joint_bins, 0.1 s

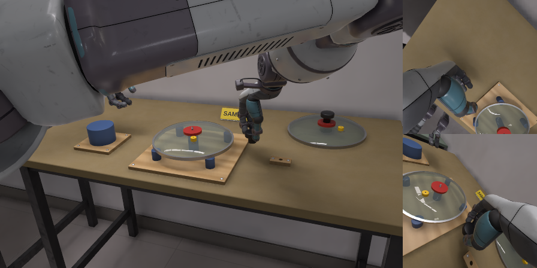R joints -39 118 43 99 100 -26 -5, 753 -371 90, 1 -1 -100, 84 55 0, 34, tips 21 31 153, 34 85 154, 9 86 154. L joints 116 36 -95 80 106 -76 116, 811 69 153, -22 -79 -57, -15 -55 82, 43, tips 21 -27 153, 30 -89 155, 6 -90 154. Torso joints 433. Camera -171 -568 525, 85 33 -42, 34 -94 -5

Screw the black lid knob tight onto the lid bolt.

126 129 135 127 140 120 109 42 128 128 128 128 128 128 128 128 128 128 128 128 128 128 128 128 91 128 128 128 128 128 128 128 128 128 128
